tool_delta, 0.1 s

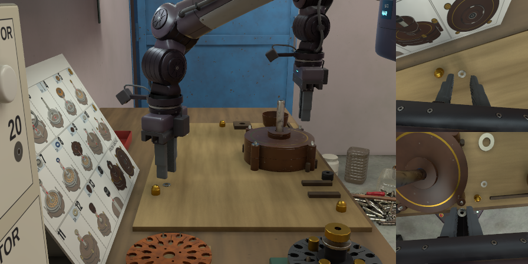R 258 271 1017, 0 100 0, 1 0 100, 16. L -64 328 811, 0 100 0, 39 0 92, 28. Base. Camera 1214, 0 29 96, 100 0 0

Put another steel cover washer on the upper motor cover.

R502500501500500500493 L500500504500500500500 B500500500
